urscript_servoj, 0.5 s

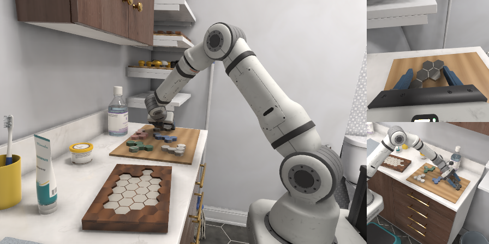R joints 35 38 95 99 -43 118, 523 -511 929, -2 -82 -58, -100 2 1, 78. Torso joints 421. Camera 306 523 1213, 12 -96 -24, -99 -14 6
servoj([0.6153, 0.6599, 1.6650, 1.7305, -0.7525, 2.0533])
rq_move(74)
set_torso([0.421])

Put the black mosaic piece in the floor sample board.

servoj([0.6161, 0.6607, 1.6691, 1.7248, -0.7511, 2.0602])
rq_move(137)
